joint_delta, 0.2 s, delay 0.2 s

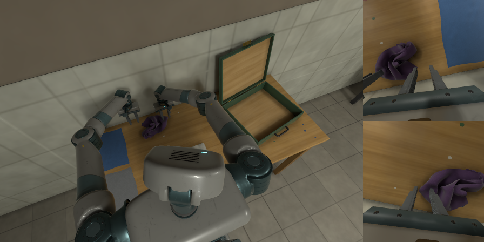R joints 71 11 -97 46 83 -70 34, 745 -118 31, -1 0 -100, -8 100 0, 40. L joints 73 11 -90 51 79 -77 35, 752 99 92, 0 0 -100, 10 100 0, 40. Torso joints 842. Base. Camera -27 19 1168, 51 -17 -84, -37 -93 -4

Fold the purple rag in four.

R484485500463498517481500 L500499499498499501500500 B500500500
